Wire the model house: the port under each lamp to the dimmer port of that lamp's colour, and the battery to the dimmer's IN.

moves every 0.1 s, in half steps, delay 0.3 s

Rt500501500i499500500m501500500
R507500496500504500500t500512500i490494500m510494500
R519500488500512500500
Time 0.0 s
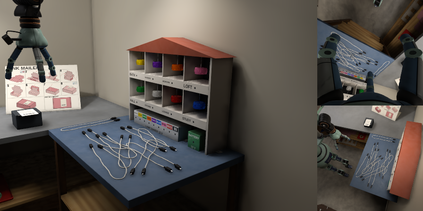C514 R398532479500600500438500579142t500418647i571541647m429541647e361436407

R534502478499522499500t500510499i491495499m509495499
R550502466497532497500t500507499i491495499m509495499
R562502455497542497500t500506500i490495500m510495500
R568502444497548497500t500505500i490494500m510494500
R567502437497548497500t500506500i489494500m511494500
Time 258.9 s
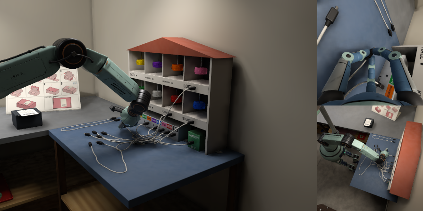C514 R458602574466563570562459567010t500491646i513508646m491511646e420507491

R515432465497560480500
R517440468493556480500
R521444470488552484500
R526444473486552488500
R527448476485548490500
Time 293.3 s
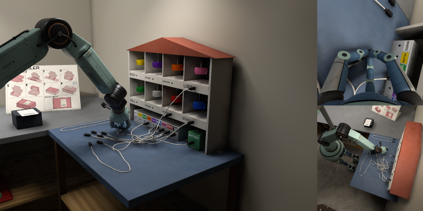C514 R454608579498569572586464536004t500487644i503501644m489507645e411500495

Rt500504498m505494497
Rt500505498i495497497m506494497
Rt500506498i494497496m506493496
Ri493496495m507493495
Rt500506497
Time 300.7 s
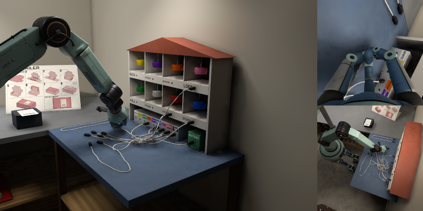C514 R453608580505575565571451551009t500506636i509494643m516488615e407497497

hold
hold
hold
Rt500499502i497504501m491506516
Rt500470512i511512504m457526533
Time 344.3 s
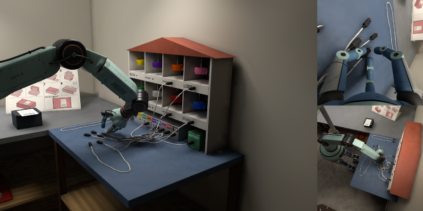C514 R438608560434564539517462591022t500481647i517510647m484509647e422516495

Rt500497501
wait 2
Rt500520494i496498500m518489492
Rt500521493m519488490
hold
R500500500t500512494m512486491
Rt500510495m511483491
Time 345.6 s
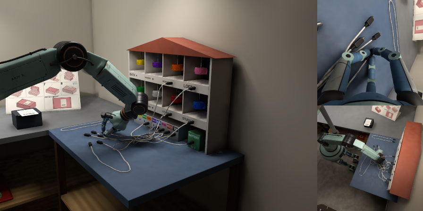C514 R438609560434564539517462591010t500491646i513508647m490512646e422517495

hold
R500486500
R500468500500504500500
R504454497500520500500
R510448499500538500500
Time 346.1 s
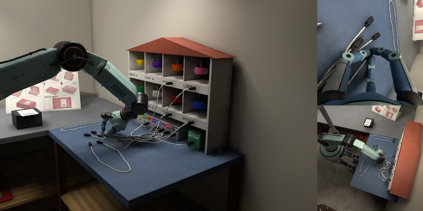C514 R438607560434564539517462591010t500491646i513508647m490511646e422516495

R517448498502550501500
R525454500502558501500
R531464501502560501500
R533472502502562501500
R535482503504562502500
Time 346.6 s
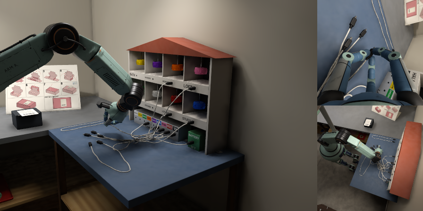C514 R442595561452564560548462579010t500491646i513508647m490511646e416498487

R537492504506560501500
R538500505508562502500
R536504506509560500500
R536506506510560499500
R536508506510560499500
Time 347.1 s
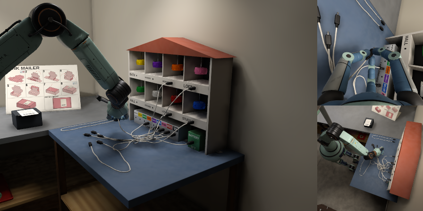C514 R454591562497560580586461532010t500491646i513508647m490511646e409487482

R535508507508560498500
R536508508506560497500
R538508509504556497500
R542510511500554500500
R544514515495552502500
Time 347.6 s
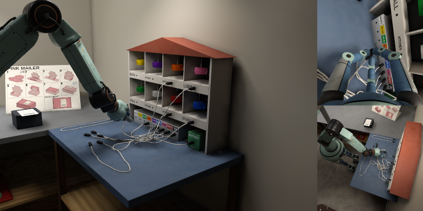C514 R464593563538554575590459485010t500491646i513508647m490511646e404486486

R544518515493548505500
R548526517492540507500
R550532520491532509500
R545528522493518510500
R536518522495508509500
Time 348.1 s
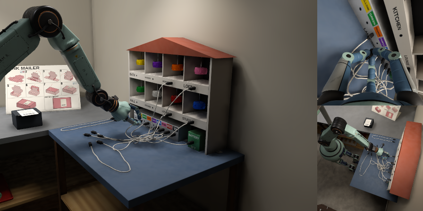C514 R477598565564560549576460449010t500491646i513508647m490511646e402491496

R520506513497502505500
hold
hold
hold
R502500501
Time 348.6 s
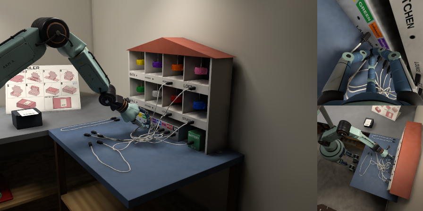C514 R484603569563566541574463444010t500491646i513508647m490511646e405497499

hold
hold
hold
R505498503501496498500
R509498505502492496500
R511500506
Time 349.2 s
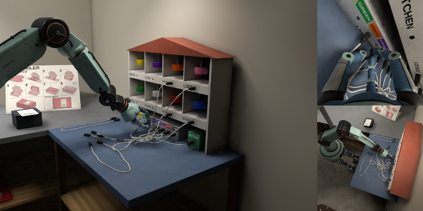C514 R485603569564566541574463444010t500491646i513508647m490511646e405497500

R508502507
R506502506
R505502503
R507500504
R509500505500498500500
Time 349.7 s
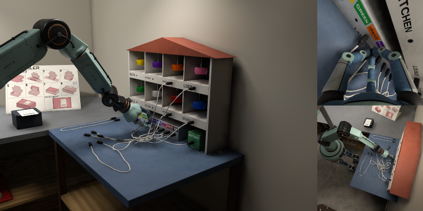C514 R487603571563564543576462447010t500491646i513508647m490511646e407499500

R507500504501492498500
R508500502501490498500
R507500504500498500500
R505500507500508500500
R503500511500516500500
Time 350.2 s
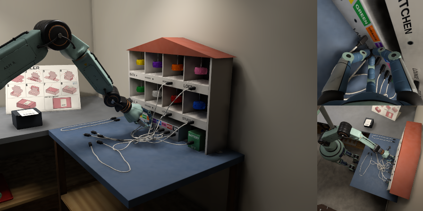C514 R488603571561564546578462450010t500491646i513508647m489511646e408500499

R503502511500518500500
R507502508500504500500
R511502501501488498500
R515500497501480498500
R514502499500482500500
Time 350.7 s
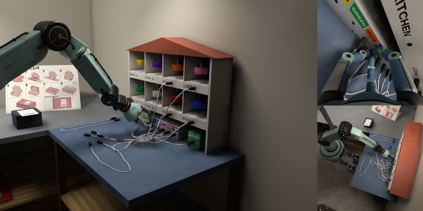C514 R488603572565565540573462443010t500491646i513508647m488510646e406500501

R512502504500496500500
R509502509500510500500
R504502509500512500500
R504502505
hold
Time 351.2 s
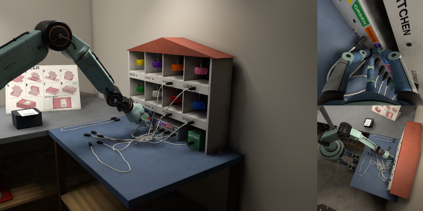C514 R489603572562565545577462449010t500491646i513508647m488510647e408500499

hold
hold
R506500501501492498500
R508500502501486498500
R509500505501496498500
R505500507500510500500
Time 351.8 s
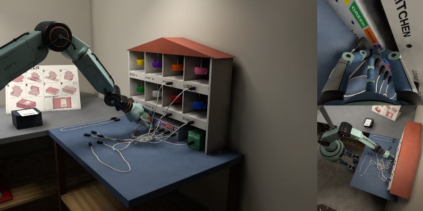C514 R489603572563564544576462447010t500491646i513508647m488510647e408500500

R506500510500518500500
R505500512500516500500
R507500508501504498500i501501500
R509500505501490498500i503501501
R512500502501482498500i504501501
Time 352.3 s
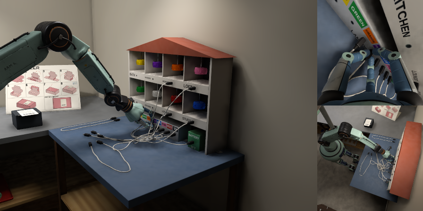C514 R489603573565565541573462444010t500492646i512507646m487510647e407501501

R511500501500484500500i506502501
R511500506500496500500i507502501
R509502509500510500500i507502502m515486491
R507500513501516498500
R509500514500516500500
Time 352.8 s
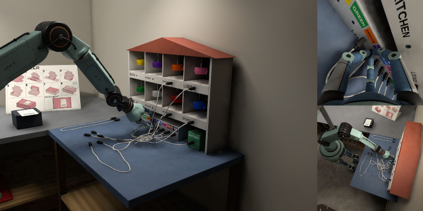C514 R489603572561564547578462451010t500491646i513507646m487509647e408501499

R510500510500504500500
R512502507500492500500i501503503
R512502507500490500500i502503504
Ri504504505
R510504507i507505505
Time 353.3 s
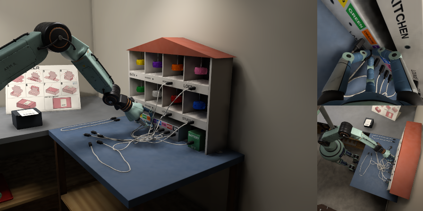C514 R489603573564564542575461446010t500492646i512507645m486509647e407501501

Ri510506504
Ri513507503
hold
hold
hold
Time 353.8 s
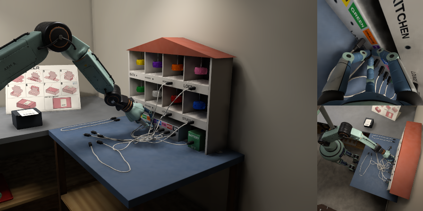C514 R489603573563564544576462447009t500492646i510507647m486509647e408501500

R508502507t500508495i502500500m512489493
R507500504t500503499i501500500m504496498
R505500503t500499500i501501500m499500500
R504502502t500497500i504502501m497502500
R502502501t500495500i506504501m496502500
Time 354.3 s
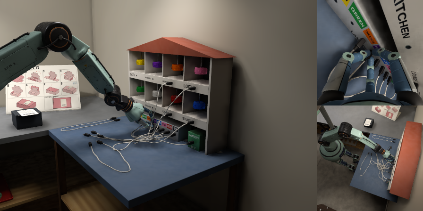C514 R489603573563564544576462447009t500492646i510507646m486510647e408501500

Rt500490500i510505502m495502499
Ri511506502m498500499
Ri512506502m501498499
Ri512506503
Rt500500501i513506504
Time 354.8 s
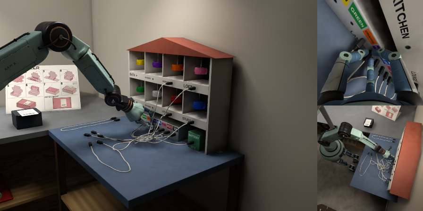C514 R489603573563564544576461447019t500484646i512508645m481512647e408501500

R502500501t500499501i509504504
R492498493501500498500t500506498i498498500m508495497
R481496485503500495500t500514493i487492493m518490490
R472492476504496493500t500518491i479488487m522487486
R467482473507490492500t500495503i504503503m495503503
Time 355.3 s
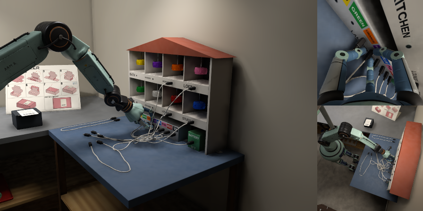C514 R489603572563564544576461447022t500480647i515509645m483510646e407500500

R464476474507478492500t500489505m489506506
R462474477507466492500
R460474478507456492500
R458478482507450495500
R456484485504444497500i501500500
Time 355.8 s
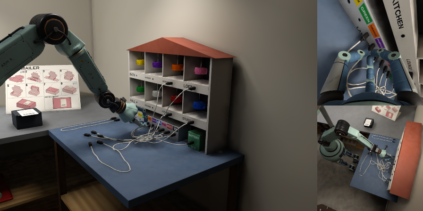C514 R481598566562557555579458454016t500483646i513508646m486508646e405492494

R454488489500440500500
R452490488496436503500
R454490489492436502500
R456490490490434501500
R455490491488430501500
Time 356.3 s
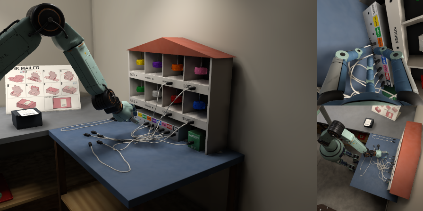C514 R466592563524553581591457501022t500481646i516509647m483509646e409488484

R455492491489432499500
R454492493490432497500
R450492491493432496500
R447500492493430496500
R447520494495432497500
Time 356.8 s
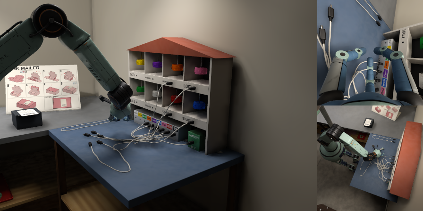C514 R453590560479560577575460552022t500481646i516509647m483509646e413491482

R450540496498440499500
R462550495500460500500
R477546497500484500500
R488528498
R497510501
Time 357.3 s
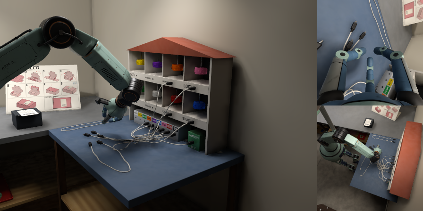C514 R438595557442564550532462586022t500481646i516509647m483509646e417501489

hold
hold
hold
R483500511500498500500
R464504521500496500500
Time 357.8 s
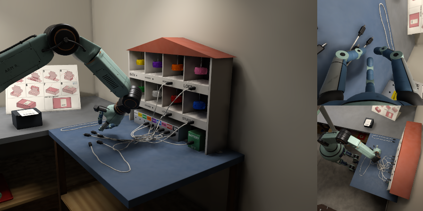C514 R435601557440564548529462588022t500481646i516509647m483509646e418503490

R453512527500496500500
R455518528
R470524518500498500500
R486528509
R495528504
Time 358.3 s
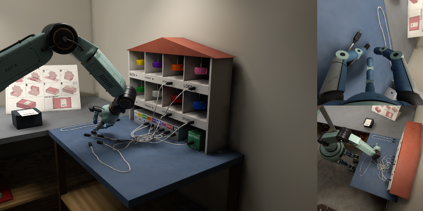C514 R426603562439564547527462588022t500481646i516509647m483509646e415502494

R499522502
R500514500
Rt500499501
hold
hold
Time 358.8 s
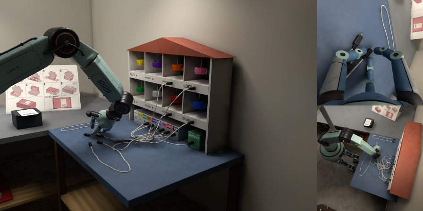C514 R424608563439564546527461588021t500483645i516509647m484510646e416506496

Rt500497502
Rt500496502
Rm499499500
hold
Rt500507501i497498500m508495500
Rt500521493m519488491
hold
Rt500515494
Rt500511495m512485490
Rt500510495m511483490
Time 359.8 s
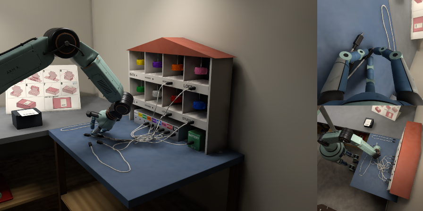C514 R425609563439564546527462588011t500491646i514508647m490511647e416506496

hold
Rm510483491
hold
hold
R498484499503502499500
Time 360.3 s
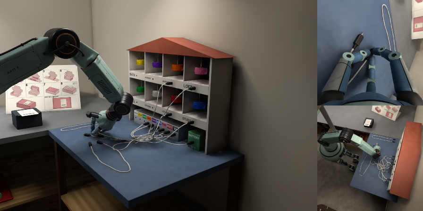C514 R425609563439564546527462588010t500492646i513508647m490512646e416506496

R498468499504506500500
R500458500515526506500
R503456504527546510500
R511464508527554508500
R516476516525556504500
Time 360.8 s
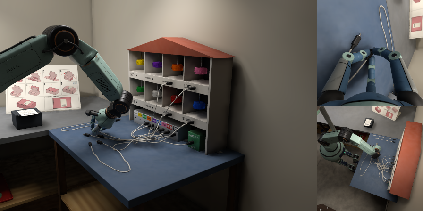C514 R424605563441562551531459586010t500492646i513508647m490512646e414501493

R518486521520554502500
R517492523514552499500
R517494523510550494500
R515496522505546491500
R514498524501544489500
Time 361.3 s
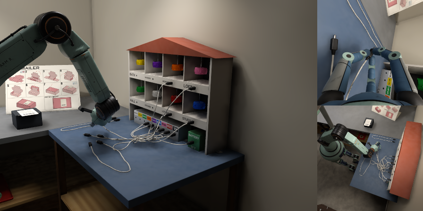C514 R429597568473545585568446550010t500491646i513508647m490512646e410492489

R513498525499542490500
R515498526495542488500
R516498525494540490500
R515498526493538492500
R516496529493536492500
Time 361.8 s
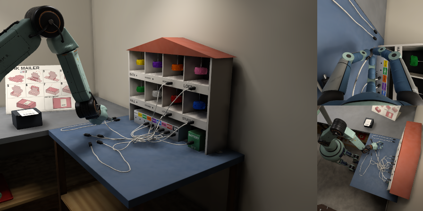C514 R434596574514544589577438518010t500492646i513508647m490512646e401488494

R516496529492536493500
R517496527492536498500
R519496528493536501500
R521496529495536504500
R521496529497536510500
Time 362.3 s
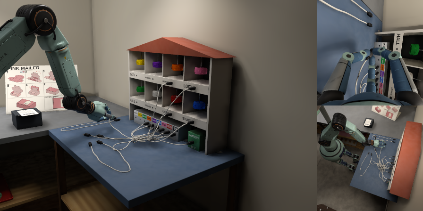C514 R440596581546548575575434497010t500492646i513507647m490512646e392487500

R521498529498536512500
R523498528500536516500
R527500530505536521500
R530504532509534525500
R530508532511532526500
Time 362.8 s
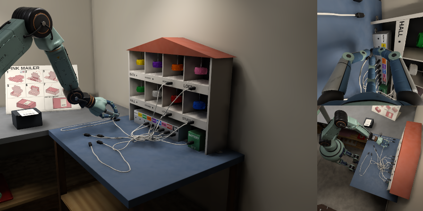C514 R446596588563555554575439475010t500491646i513507647m490512646e388490507

R536518535510526524500
R537528536510520519500
R539528533510514510500
R534520525506508501500
R520510513504502497500
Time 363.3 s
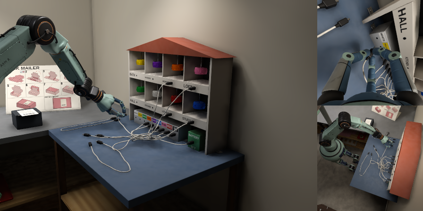C514 R455600597563567540576460448010t500492646i513507647m490512646e391499513

hold
hold
hold
hold
hold
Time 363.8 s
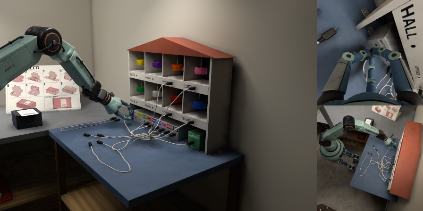C514 R460603601564565541574462444010t500492646i513507647m490512646e393505515

R503500504
R508500507501498498500
R508500507
R509500505
R507502504
R507502504
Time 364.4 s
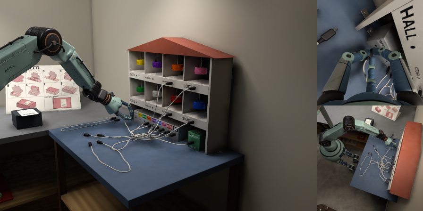C514 R461603602564565541574462445010t500492646i513507647m490512646e393506515

R506502506
R506500506
R508500502500494500500
R509500500500490500500
R507500504501498498500
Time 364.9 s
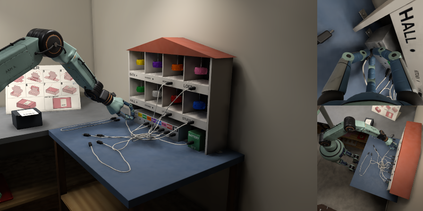C514 R462603603564565541574462445010t500491646i513507647m490511646e394507516

R505502507501508498500
R503502511500516500500
R505500512500518500500
R507500508500504500500
R511502501500488500500
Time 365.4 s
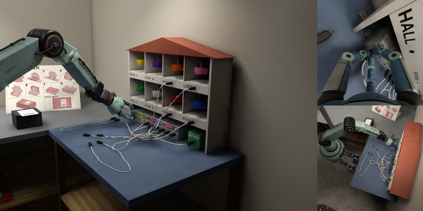C514 R463603603564565541574462445010t500491646i513507647m489510646e394508517

R514502496501480498500
R514500499501480498500
R512500504500496500500
R509502509500512500500
hold
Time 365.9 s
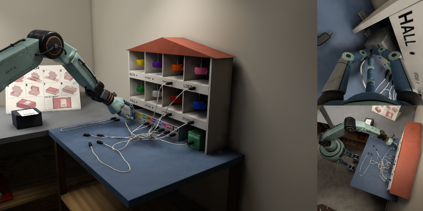C514 R463603603562565544576462448011t500491646i513507647m488509646e395507515

hold
hold
hold
hold
hold
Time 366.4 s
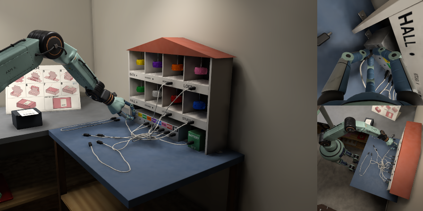C514 R464603604564565542575462446011t500490647i513507647m488509646e394508516

R512500502503486499500
R513500500501474498500
R516498500500474500500
R514500503500480500500
R512500507500496500500
R509500509501510498500
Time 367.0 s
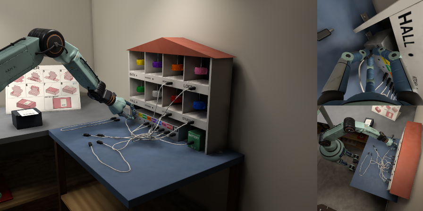C514 R464603603556565551582462458011t500490647i513507647m487507646e397506513

R507500513501516498500
R509502512500516500500
R511502508500504500500
R512504504501490498500
R512504499503482499500i504503502
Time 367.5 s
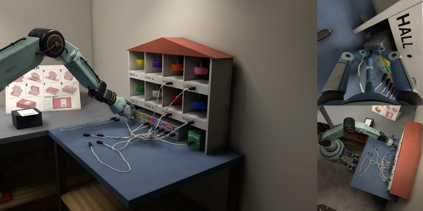C514 R465602604560565546579462451010t500490647i511506646m487508646e396507515

R512504499500484500500i507505503
R509502505500498500500i509506504
R507504508500510500500i511508505
R508502511500516500500i514510505
R508504511500516500500i516512506
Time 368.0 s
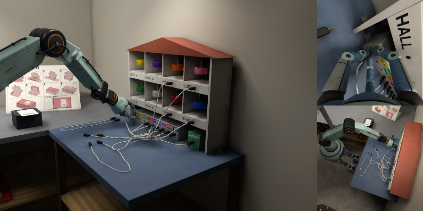C514 R465602604557564551582462457009t500490647i511506645m487508646e397506513

R511504508500504500500
R513504505500492500500
R516504504500490500500i505502502
Ri508502503
R512504507i511504504
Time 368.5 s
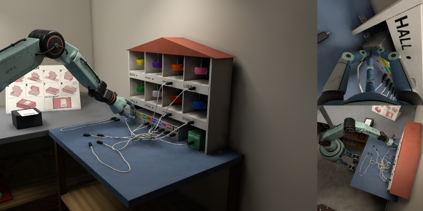C514 R465602605559564549580462454009t500491646i510507645m487508646e396507514

Ri515506505
Ri518508506
Ri521510507
hold
hold
R507502504t500506497i502501501m507493496
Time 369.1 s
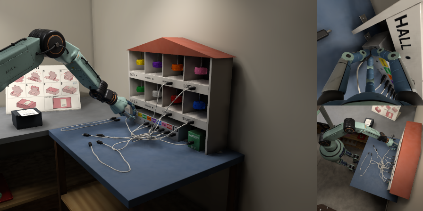C514 R465602605558564550581462455009t500491646i510506645m486508646e397507514

R504500502t500499500i500500499m500499500
R502500501501500498500t500498500i502501500m498501500
R501502498505502496500t500496500i504503500m497502500
R497502496507504490500t500492499i508505501m495503499
R493502492509504487500t500492500i509506502m495502500
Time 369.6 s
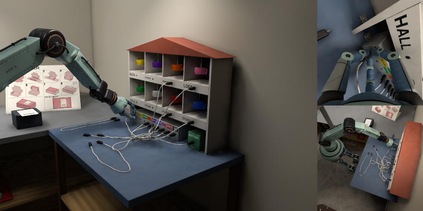C514 R465602604559564550580461455011t500489647i510505645m485509647e397507514

R485502485513504484500t500495500m497501500
R478504481515504481500i502501501m500500501
R476502482515504481500i499499500m503498500
R477504483514504483500
R488502489510502490500i498499500
